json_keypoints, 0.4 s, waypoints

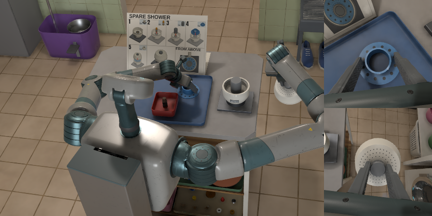R 684 -372 241, 47 -10 -88, 7 -99 15, 37. L 740 116 29, 52 -9 -85, -18 -98 0, 78. Base. Camera -765 -624 1537, 62 37 -70, 42 -90 -11
{"right": {"points": [628.2, -359.9, 346.1, 682.4, -343.8, 236.4, 686.4, -399.9, 245.0]}, "left": {"points": [677.2, 127.5, 130.5, 731.5, 68.1, 28.9, 748.9, 164.3, 29.0]}, "base": [0.0, 0.0, 0.000]}

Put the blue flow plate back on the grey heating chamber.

{"right": {"points": [628.1, -359.8, 346.4, 682.7, -348.5, 237.5, 686.0, -395.0, 244.6]}, "left": {"points": [677.4, 127.6, 130.5, 735.3, 87.9, 28.9, 745.6, 144.8, 29.0]}, "base": [0.1, 0.0, 0.000]}
